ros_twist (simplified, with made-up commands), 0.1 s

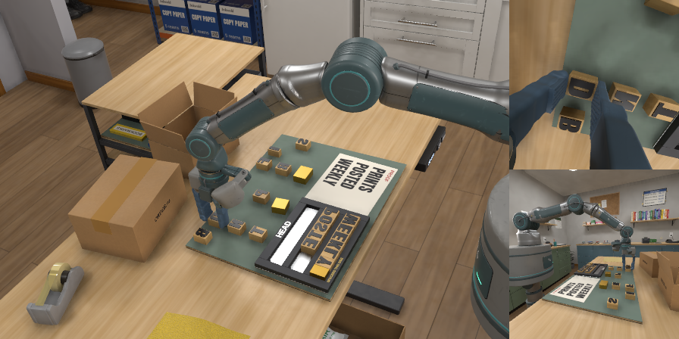R 754 -94 29, 1 0 -100, -95 30 -1, 35. Base. Camera 362 856 982, 23 -75 -62, -97 -21 -10

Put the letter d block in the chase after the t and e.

twist: {linear: {x: -0.007, y: 0.001, z: 0.024}, angular: {x: 0.00, y: 0.00, z: 0.00}}
gripper: {position: 0.029}
cmd_vel: {linear: {x: 0.000, y: 0.000}, angular: {z: 0.00}}
